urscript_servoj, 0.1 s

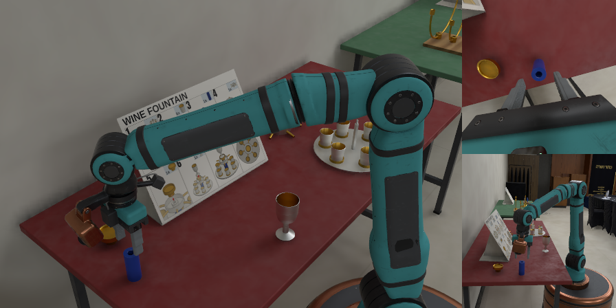R joints -19 5 103 0 72 -42, 663 201 113, 0 0 -100, -87 50 0, 58. Camera 214 928 899, 23 -80 -56, -96 -27 -1
servoj([-0.3230, 0.0879, 1.8010, -0.0029, 1.2543, -0.7250])
rq_move(121)

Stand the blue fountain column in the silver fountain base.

servoj([-0.3228, 0.0897, 1.8052, 0.0000, 1.2450, -0.7261])
